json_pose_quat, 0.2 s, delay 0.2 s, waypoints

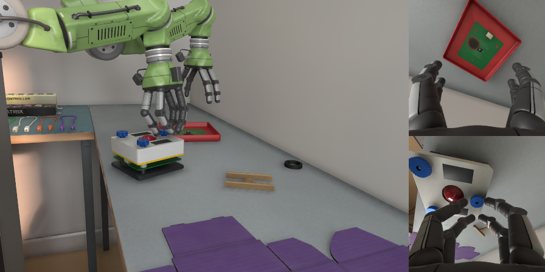R 386 136 92, 19 -8 -98, 35 94 -1, 29, tips 18 -24 146, 18 22 146, -18 10 146, -18 -11 146. L 367 453 127, 0 0 -100, -85 53 0, 126, tips 18 73 147, 18 -73 147, -18 -73 147, -18 73 147. Base. Camera 632 -545 270, -22 94 -26, 97 24 4
{"right": {"position": [0.386, 0.136, 0.092], "rotation": [0.101, 0.178, 0.979, -0.021], "gripper": 0.029, "thumb": [0.018, -0.024, 0.146], "index": [0.018, 0.022, 0.146], "middle": [-0.018, 0.010, 0.146], "ring": [-0.018, -0.011, 0.146]}, "left": {"position": [0.367, 0.453, 0.127], "rotation": [0.001, -0.487, 0.874, -0.001], "gripper": 0.126, "thumb": [0.018, 0.073, 0.147], "index": [0.018, -0.073, 0.147], "middle": [-0.018, -0.073, 0.147], "ring": [-0.018, 0.073, 0.147]}, "base": [0.000, 0.000, 0.000]}

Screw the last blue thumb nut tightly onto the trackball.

{"right": {"position": [0.385, 0.152, 0.092], "rotation": [0.097, -0.299, 0.949, 0.031], "gripper": 0.028, "thumb": [0.018, -0.023, 0.146], "middle": [-0.018, 0.022, 0.146], "ring": [-0.018, -0.022, 0.146]}, "left": {"rotation": [0.004, -0.486, 0.874, -0.002], "index": [0.018, -0.072, 0.147], "middle": [-0.018, -0.072, 0.147]}, "base": [0.000, 0.001, -0.001]}
